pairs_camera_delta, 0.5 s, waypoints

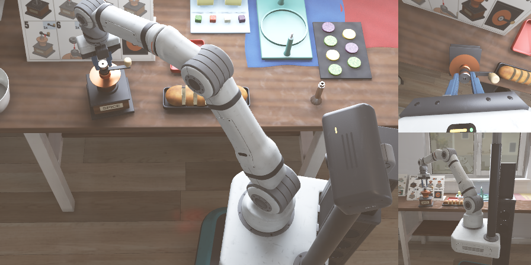R -279 -200 1650, -2 50 87, 93 -32 20, 26. Base. Camera 1533, 2 -49 -87

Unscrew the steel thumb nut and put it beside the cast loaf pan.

position x=+0 y=+1 z=+0 rotation rx=+0.4 ry=-9.0 rz=-15.7 grip=+12 | base forward=+0 left=+0 turn_left=+0.0
